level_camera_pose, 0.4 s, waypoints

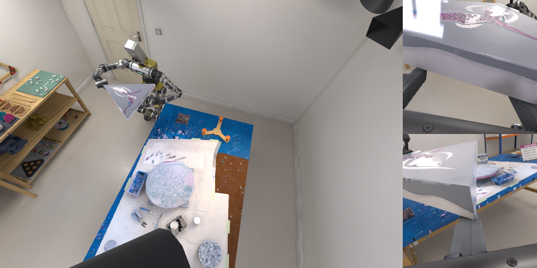R -877 1369 1410, 67 15 -72, -72 -8 -69, 0. L -486 1370 1272, -96 23 13, 15 7 99, 110. Base. Camera 2489, 6 83 55, 100 -7 0
R281842603567515428428492431000 L378843568404523513515507599110 B500500500

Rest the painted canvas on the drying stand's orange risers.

B501500500
